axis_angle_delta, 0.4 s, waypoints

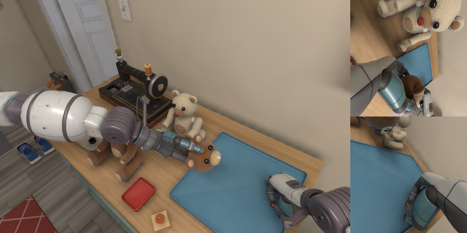R 782 -133 5, -1 0 -100, 70 71 0, 2, tips 24 41 132, 27 72 136, 9 54 85. L 702 111 157, 33 -94 -6, -30 -16 94, 77, tips 18 -12 153, 31 -109 155, 5 -109 155. Base. Camera 385 -106 678, 53 50 -69, 65 -76 -6

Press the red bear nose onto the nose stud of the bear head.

right position: 0.0 0.0 6.0; gripper: 0.1; thumb: 0.0 0.5 0.0; index: 0.1 -0.4 -0.2; middle: 0.0 0.0 -0.1
left position: 0.1 0.0 0.1; rotation: -0.78 0.48 0.41 0.3; gripper: 6.3; thumb: 0.6 -5.1 -1.2; index: -0.2 3.6 -0.5; middle: 0.1 2.0 -0.3
base: 0.1 0.0 0.0
